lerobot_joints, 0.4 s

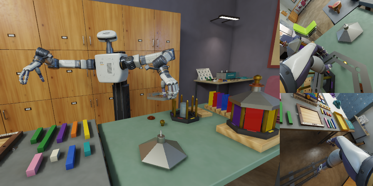R joints 94 57 -80 104 69 -77 47, 601 -270 283, 0 0 -100, 100 0 0, 96, tips 15 -12 123, 21 106 124, 4 106 125, -13 107 122, -28 104 102. L joints 43 103 -54 105 64 -58 64, 432 615 181, -2 -2 -100, -69 -72 2, 29, tips 16 -24 124, 21 -68 125, 4 -68 125, -13 -67 122, -28 -65 109. Torso joints 650. Base. Camera 1184 739 368, -91 -36 -21, -36 93 -4
{"right_j1.pos": 94.2, "right_j2.pos": 57.4, "right_j3.pos": -80.4, "right_j4.pos": 103.6, "right_j5.pos": 68.5, "right_j6.pos": -76.6, "right_j7.pos": 47.4, "right_grip.pos": 100, "right_thumb_x.pos": 15.0, "right_thumb_y.pos": -12.0, "right_thumb_z.pos": 123.1, "right_index_x.pos": 21.1, "right_index_y.pos": 105.6, "right_index_z.pos": 124.2, "right_middle_x.pos": 4.0, "right_middle_y.pos": 106.3, "right_middle_z.pos": 125.3, "right_ring_x.pos": -12.5, "right_ring_y.pos": 106.7, "right_ring_z.pos": 121.6, "right_little_x.pos": -28.1, "right_little_y.pos": 104.4, "right_little_z.pos": 102.2, "left_j1.pos": 43.2, "left_j2.pos": 102.8, "left_j3.pos": -53.7, "left_j4.pos": 105.1, "left_j5.pos": 64.5, "left_j6.pos": -58.4, "left_j7.pos": 63.6, "left_grip.pos": 30, "left_thumb_x.pos": 16.4, "left_thumb_y.pos": -24.4, "left_thumb_z.pos": 124.4, "left_index_x.pos": 21.5, "left_index_y.pos": -68.0, "left_index_z.pos": 125.2, "left_middle_x.pos": 4.1, "left_middle_y.pos": -67.9, "left_middle_z.pos": 124.9, "left_ring_x.pos": -13.0, "left_ring_y.pos": -67.1, "left_ring_z.pos": 121.5, "left_little_x.pos": -28.0, "left_little_y.pos": -65.1, "left_little_z.pos": 109.2, "t1.pos": 649.5, "forward.pos": 0.0, "left.pos": 0.0, "turn_left.pos": 0.0}

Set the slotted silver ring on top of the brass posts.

{"right_j1.pos": 94.2, "right_j2.pos": 57.4, "right_j3.pos": -80.4, "right_j4.pos": 103.6, "right_j5.pos": 68.5, "right_j6.pos": -76.6, "right_j7.pos": 47.3, "right_grip.pos": 100, "right_thumb_x.pos": 14.9, "right_thumb_y.pos": -12.0, "right_thumb_z.pos": 123.1, "right_index_x.pos": 21.1, "right_index_y.pos": 105.6, "right_index_z.pos": 124.3, "right_middle_x.pos": 3.9, "right_middle_y.pos": 106.3, "right_middle_z.pos": 125.3, "right_ring_x.pos": -12.6, "right_ring_y.pos": 106.7, "right_ring_z.pos": 121.6, "right_little_x.pos": -28.1, "right_little_y.pos": 104.3, "right_little_z.pos": 102.2, "left_j1.pos": 46.2, "left_j2.pos": 112.1, "left_j3.pos": -63.3, "left_j4.pos": 95.9, "left_j5.pos": 79.2, "left_j6.pos": -46.1, "left_j7.pos": 45.0, "left_grip.pos": 14, "left_thumb_x.pos": 16.9, "left_thumb_y.pos": -58.5, "left_thumb_z.pos": 111.3, "left_index_x.pos": 20.6, "left_index_y.pos": -48.4, "left_index_z.pos": 119.0, "left_middle_x.pos": 3.8, "left_middle_y.pos": -59.3, "left_middle_z.pos": 122.0, "left_ring_x.pos": -12.6, "left_ring_y.pos": -62.8, "left_ring_z.pos": 120.2, "left_little_x.pos": -27.9, "left_little_y.pos": -65.4, "left_little_z.pos": 109.2, "t1.pos": 649.6, "forward.pos": -0.1, "left.pos": 0.0, "turn_left.pos": 0.0}
